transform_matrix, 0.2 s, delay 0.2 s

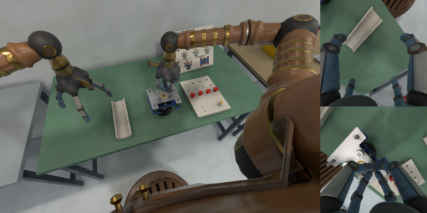R 587 -254 170, 0 0 -100, 3 -100 0, 17, tips 0 -18 178, 18 0 178, 0 19 178, -19 1 178. L 593 168 245, 0 0 -100, -100 6 0, 195, tips 0 110 179, 110 0 179, 0 -110 179, -109 0 179. Camera 103 -25 772, 52 -20 -83, -35 -94 0
right matrix: 1.000 0.026 -0.001 0.587 0.026 -1.000 -0.002 -0.254 -0.001 0.002 -1.000 0.170; gripper: 0.017; thumb: 0.000 -0.018 0.178; index: 0.018 0.000 0.178; middle: 0.000 0.019 0.178; ring: -0.019 0.001 0.178
left matrix: -0.056 -0.998 0.000 0.593 -0.998 0.056 -0.001 0.168 0.001 0.000 -1.000 0.245; gripper: 0.195; thumb: 0.000 0.110 0.179; index: 0.110 0.000 0.179; middle: 0.000 -0.110 0.179; ring: -0.109 0.000 0.179

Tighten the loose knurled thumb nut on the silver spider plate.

right matrix: 0.999 -0.035 -0.001 0.587 -0.035 -0.999 -0.001 -0.254 -0.001 0.001 -1.000 0.169; gripper: 0.002; thumb: 0.000 -0.014 0.176; index: 0.013 0.001 0.175; middle: -0.001 0.012 0.175; ring: -0.012 0.000 0.175
left matrix: -0.056 -0.998 0.000 0.593 -0.998 0.056 -0.001 0.167 0.001 0.000 -1.000 0.245; thumb: 0.000 0.109 0.179; index: 0.109 0.000 0.179; ring: -0.109 0.000 0.180
